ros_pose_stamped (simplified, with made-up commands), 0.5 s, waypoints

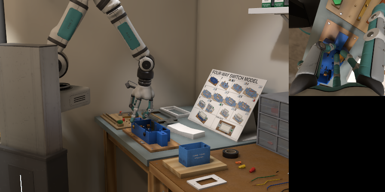R 340 -261 82, 6 16 -98, 49 -87 -11, 21, tips 0 -19 147, 109 -35 133, 11 14 146, -11 15 147, -109 -35 133. Base. Camera -1103 -1153 521, 84 51 -20, 52 -86 -1
pose: {position: {x: 0.3400, y: -0.2614, z: 0.0818}, orientation: {x: -0.965, y: -0.248, z: -0.050, w: 0.072}}
gripper: {position: 0.0205}
thumb: {thumb_x: 0.0000, thumb_y: -0.0186, thumb_z: 0.1467}
index: {index_x: 0.1085, index_y: -0.0354, index_z: 0.1332}
middle: {middle_x: 0.0106, middle_y: 0.0144, middle_z: 0.1462}
ring: {ring_x: -0.0110, ring_y: 0.0147, ring_z: 0.1467}
little: {little_x: -0.1088, little_y: -0.0351, little_z: 0.1330}
base: {forward: 0.0000, left: 0.0000, turn_left: 0.000}

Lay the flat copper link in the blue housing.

pose: {position: {x: 0.3815, y: -0.2382, z: 0.0820}, orientation: {x: -0.721, y: -0.690, z: -0.056, w: 0.030}}
gripper: {position: 0.0212}
thumb: {thumb_x: 0.0000, thumb_y: -0.0180, thumb_z: 0.1467}
index: {index_x: 0.1127, index_y: -0.0368, index_z: 0.1291}
middle: {middle_x: 0.0098, middle_y: 0.0151, middle_z: 0.1462}
ring: {ring_x: -0.0110, ring_y: 0.0148, ring_z: 0.1473}
little: {little_x: -0.1122, little_y: -0.0361, little_z: 0.1295}
base: {forward: -0.0001, left: -0.0002, turn_left: 0.000}
